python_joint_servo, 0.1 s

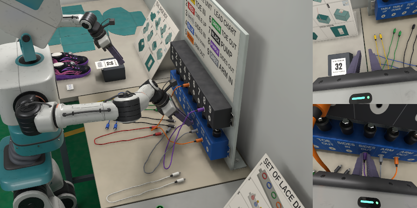R joints 95 17 -114 84 -125 59 -94, 654 -72 921, 64 -2 -77, -3 -100 0, 13. L joints 57 83 -47 126 73 -78 42, 463 361 1021, 50 -1 -86, -2 -100 0, 27. Torso joints 381. Base. Camera 144 -1413 2047, 22 78 -58, 96 -28 -2
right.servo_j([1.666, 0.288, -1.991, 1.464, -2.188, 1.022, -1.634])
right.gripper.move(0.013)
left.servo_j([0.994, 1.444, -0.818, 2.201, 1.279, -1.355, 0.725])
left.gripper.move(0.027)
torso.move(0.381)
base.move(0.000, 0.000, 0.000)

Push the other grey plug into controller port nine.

right.servo_j([1.671, 0.298, -1.989, 1.487, -2.193, 1.026, -1.624])
right.gripper.move(0.000)
left.servo_j([0.994, 1.448, -0.817, 2.204, 1.280, -1.353, 0.726])
